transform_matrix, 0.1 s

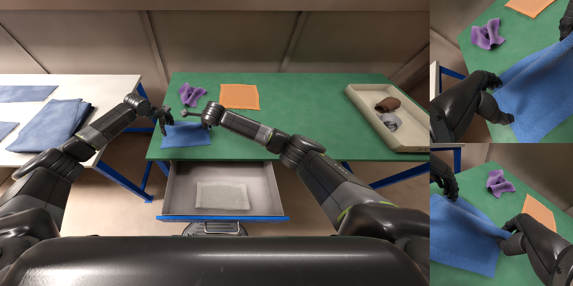R 543 51 872, 0 14 -99, 100 2 0, 0, tips 16 45 122, 19 61 125, 4 60 125, -12 54 122, -28 56 109. L 559 242 848, -19 -9 -98, -97 15 17, 78, tips 15 0 124, 21 -93 126, 4 -94 126, -12 -94 122, -28 -94 107. Base. Head 0 54. Camera 73 2 1414, 57 0 -82, 0 -100 0
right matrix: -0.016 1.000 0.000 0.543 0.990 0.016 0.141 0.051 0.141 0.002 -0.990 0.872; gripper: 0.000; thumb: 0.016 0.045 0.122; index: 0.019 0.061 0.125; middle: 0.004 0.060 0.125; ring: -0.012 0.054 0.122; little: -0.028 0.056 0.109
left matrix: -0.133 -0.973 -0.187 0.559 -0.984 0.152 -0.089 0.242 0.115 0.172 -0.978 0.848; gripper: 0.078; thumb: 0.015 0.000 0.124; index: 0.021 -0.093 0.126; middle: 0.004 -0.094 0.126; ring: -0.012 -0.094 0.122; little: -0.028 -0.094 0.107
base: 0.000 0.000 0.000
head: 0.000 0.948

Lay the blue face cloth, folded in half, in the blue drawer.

right thumb: 0.019 0.070 0.108; index: 0.020 0.041 0.117; middle: 0.005 0.051 0.121
left matrix: -0.126 -0.976 -0.179 0.559 -0.985 0.144 -0.092 0.243 0.115 0.164 -0.980 0.847; gripper: 0.059; thumb: 0.015 -0.012 0.124; index: 0.021 -0.083 0.126; middle: 0.004 -0.082 0.126; ring: -0.012 -0.082 0.122; little: -0.028 -0.083 0.109
